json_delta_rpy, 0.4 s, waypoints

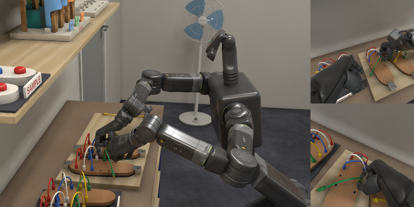R 568 177 77, 5 24 -97, 98 -22 -1, 7, tips 15 31 125, 15 63 125, 6 43 74, -10 40 66, -21 39 60. L 493 340 151, -7 -47 -88, -99 15 0, 10, tips 15 -30 124, 15 -65 125, 6 -43 74, -10 -41 66, -21 -39 59. Base. Camera 469 1746 911, -6 -93 -37, -100 5 3

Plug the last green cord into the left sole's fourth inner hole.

{"right": {"position": {"x": -0.6, "y": -2.5, "z": -1.3}, "rotation": {"roll": 0.1, "pitch": -0.1, "yaw": 0.0}, "grip": 0.00, "thumb": {"thumb_x": 0.0, "thumb_y": 6.4, "thumb_z": 0.0}, "index": {"index_x": 0.5, "index_y": -5.1, "index_z": 0.2}, "middle": {"middle_x": -0.1, "middle_y": 0.4, "middle_z": -0.7}, "ring": {"ring_x": -0.1, "ring_y": -0.1, "ring_z": 0.0}, "little": {"little_x": 0.1, "little_y": 0.0, "little_z": 0.3}}, "left": {"position": {"x": 0.2, "y": -0.6, "z": -0.2}, "thumb": {"thumb_x": 0.1, "thumb_y": 0.6, "thumb_z": 0.0}, "index": {"index_x": 0.0, "index_y": 0.2, "index_z": -0.2}, "middle": {"middle_x": -0.1, "middle_y": 0.0, "middle_z": -0.3}, "little": {"little_x": 0.2, "little_y": 0.1, "little_z": -0.1}}, "base": {"forward": 0.0, "left": 0.1, "turn_left": 0.0}}
